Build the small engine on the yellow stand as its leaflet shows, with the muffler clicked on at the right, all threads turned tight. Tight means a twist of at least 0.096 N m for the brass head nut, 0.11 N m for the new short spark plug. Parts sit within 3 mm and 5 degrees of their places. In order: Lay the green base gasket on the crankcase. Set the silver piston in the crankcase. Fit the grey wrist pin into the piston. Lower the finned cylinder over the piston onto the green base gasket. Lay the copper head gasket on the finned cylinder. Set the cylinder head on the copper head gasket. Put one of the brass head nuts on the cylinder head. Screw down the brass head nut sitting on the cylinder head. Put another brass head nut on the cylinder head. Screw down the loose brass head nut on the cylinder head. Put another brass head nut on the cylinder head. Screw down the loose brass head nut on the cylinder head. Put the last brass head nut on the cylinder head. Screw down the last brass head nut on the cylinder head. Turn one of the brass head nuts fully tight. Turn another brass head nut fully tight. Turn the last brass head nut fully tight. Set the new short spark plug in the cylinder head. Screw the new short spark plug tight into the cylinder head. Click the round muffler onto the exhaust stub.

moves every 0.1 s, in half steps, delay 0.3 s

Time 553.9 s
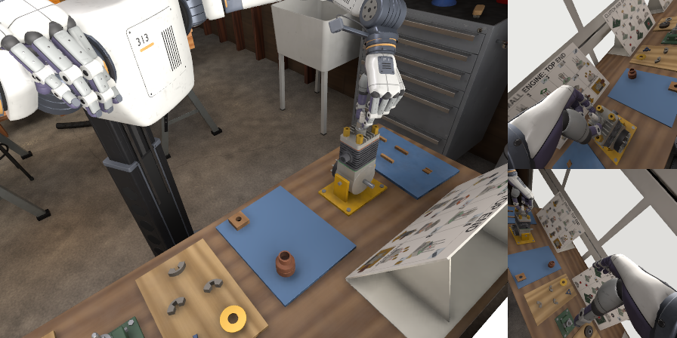C541 R440543342500600500591500458096t515488623i521606624m504606625r487607622l472604602e346533334 L551608406480598496476499597012t515473624i516435625m507456567r490458560l478460554e532551510

L498500502502430500500r500500502l500500502e498486492
L498502502502420500500m500500502r500500502e508524486
L500500502500408500500t500500501r500500502l500500501
L500498500498398500500
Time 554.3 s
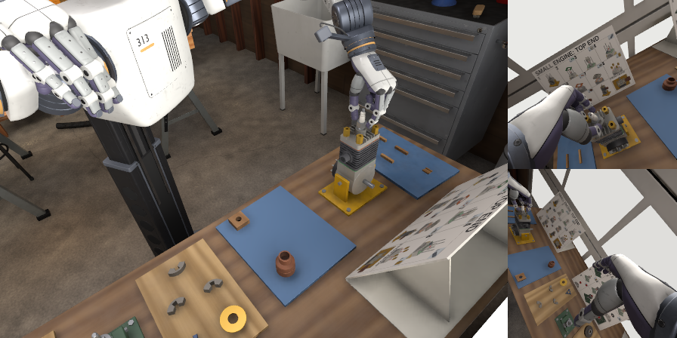C541 R440543341500600500591500458096t515488623i521606624m504606625r487607622l472604602e346533334 L550608406485598486428499570013t515473624i515433625m507457573r490460564l479461558e530542511

L496498498500392498500
L494504498502390498500e503490394
L494508496502390500500e495488384
L496508498502416500500e490488408
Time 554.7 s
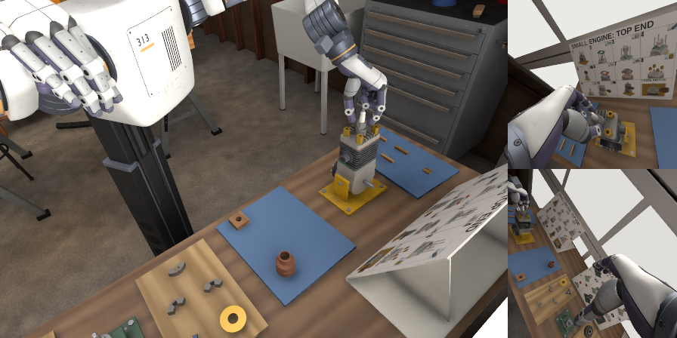C541 R440543342500600500591500458096t515488623i521606624m504606625r487607622l472604602e346533334 L551608406498598479400500508014t515473625i515432625m507457574r490460566l479461559e532544500

L498504500502458500500
hold
hold
hold
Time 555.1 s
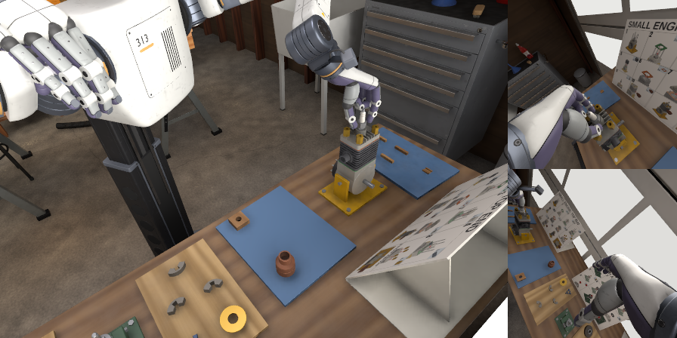C541 R440543341500600500591500458096t515488623i521606624m504606625r487607622l472604602e346533334 L550609405510598481411500455014t515473625i515432625m507457574r490460566l479461559e531542483

hold
L500502496t500494499i501504500
L502504498i500504500
L502504500500502500500t500495500i500504500
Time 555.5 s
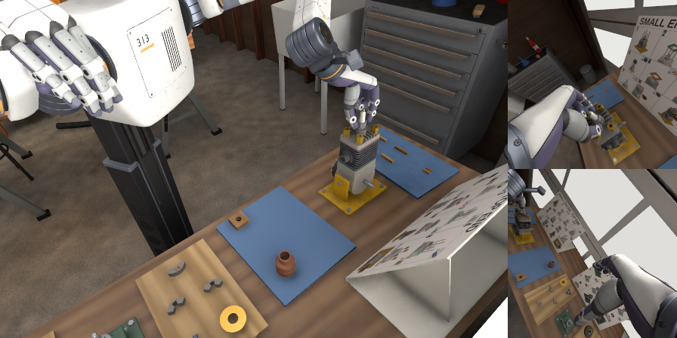C541 R440543342500600500591500458096t515488623i521606624m504606625r487607622l472604602e346533334 L550609406510598482412500453014t515473625i515432625m507457574r490460566l479461559e531542483

Lt500497500i500504500
L500500502500506500500t500502500i501504500
L500500500500514500500t500498499i500502499
L502500500500548500500t500492498i501507498m500500498r500499498l500500499
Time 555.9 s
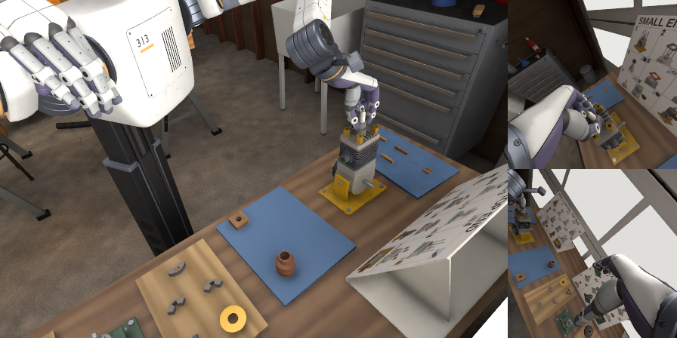C541 R440543342500600500591500458096t515488623i521606624m504606625r487607622l472604602e346534334 L550609406510598482411500454007t515469625i515436625m507457574r490460566l479461559e531542483

L504500500500584502500t501486496i502512496m500500497r500500497l501500497e506498586
L504500502500606502500t501486496i502513496m500500497r500500497
L504500502498606500500m500500497r500500497l501499497e497510600
L504500500498600500500m500500497r500500497
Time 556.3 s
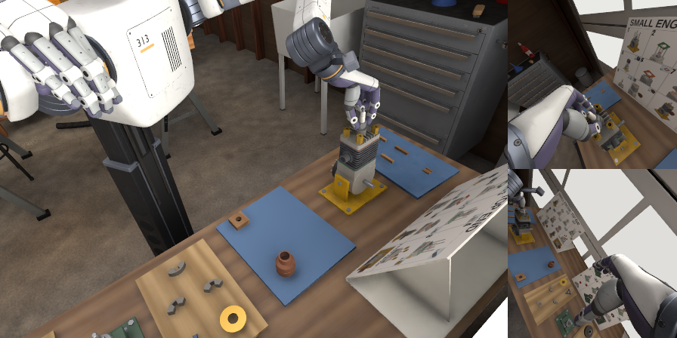C541 R440543341500600500591500458096t515488623i521606624m504606625r487607622l472604602e346534334 L550609405505598480403500476006t515468624i515437625m507457573r490460565l479461559e532542492

L504500500498590500500m500500497r500500497l500500498e492502558
L504500498500584500500i502513496m500500497r500500497l500500498
L504498498498576500500
L504500498498570500500m500500497r500499497l500499498
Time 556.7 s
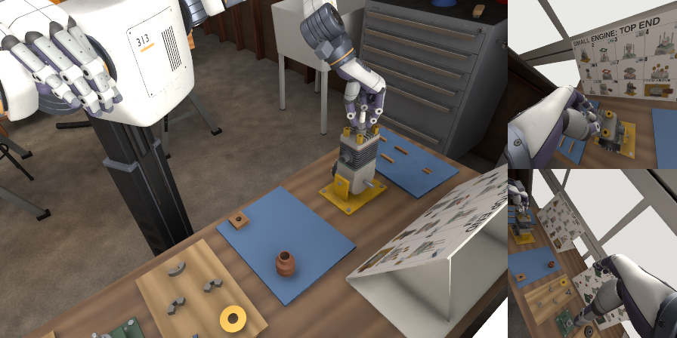C541 R440543342500600500591500458096t515488623i521606624m504606625r487607622l472604602e346534334 L550609406490598482411499546005t516467624i515438625m507457569r490460561l479460555e531544508

L506498496498570500500
L504500496500574500500i502512496m500500497l500499498e510564490
L504500496500578502500m500499498r499499499
L504500496500584502500
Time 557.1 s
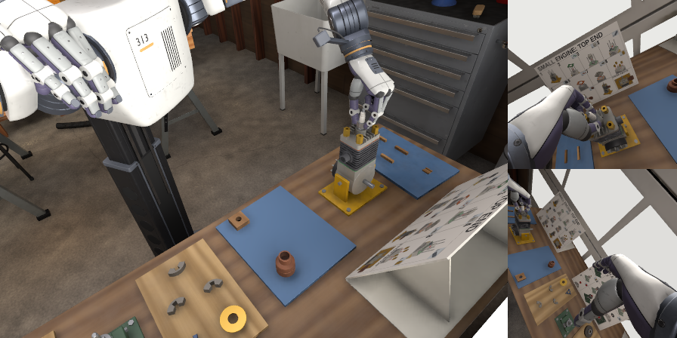C541 R440543342500600500591500458096t515488623i521606624m504606625r487607622l472604602e346533334 L550609406483598489447500585005t516468624i515438625m507456566r491459558l479460553e531548511

L502500494500594502500
L502500494500602502500t498486495m499499499r500498499l500499499
L500500494500608502500e501516378
L500500494500610500500
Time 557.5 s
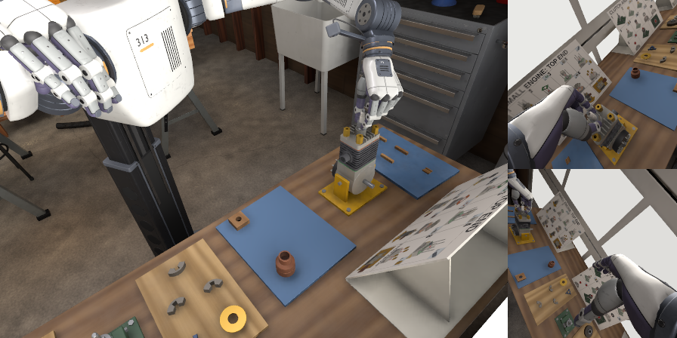C541 R440543342500600500591500458096t515488623i521606624m504606625r487607622l472604602e346533334 L551609406480598502509499600006t517468624i516439625m507455563r490458556l478459551e533561503

L498498494500610500500
L498498494502592502500
L498498494502552502500
L498498496502518500500
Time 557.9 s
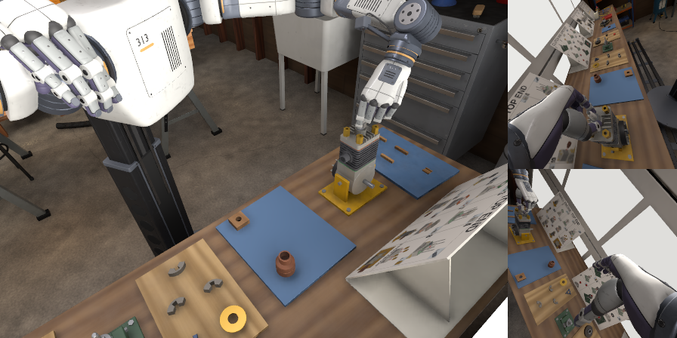C541 R440543342500600500591500458096t515488623i521606624m504606625r487607622l472604602e346533334 L551610406487598515575500566006t518467624i516438625m506455563r490457556l478458550e532563478

hold
hold
L500498496502496500500t498493498i501507498
L500496496502486500500t500499500i500501500
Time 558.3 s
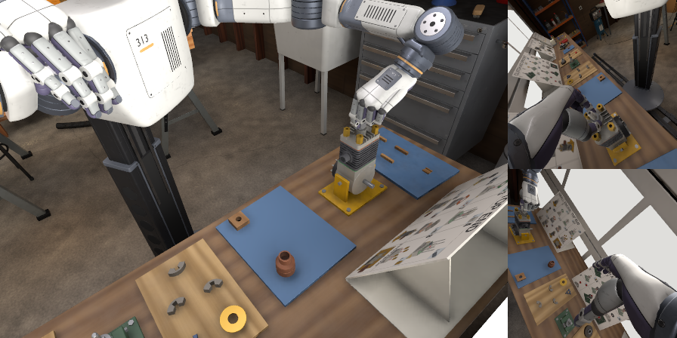C541 R440543342500600500591500458096t515488623i521606624m504606625r487607622l472604602e346533334 L551610406490598518588500547006t517467624i516438625m506455562r490457556l478458550e530563468

L502494498502452500500t501502500i500498500e516498564
L502492500502416500500t500503500i500496500
L502492506500394500500e522494643
L500494508498388500500i500499500e512488642
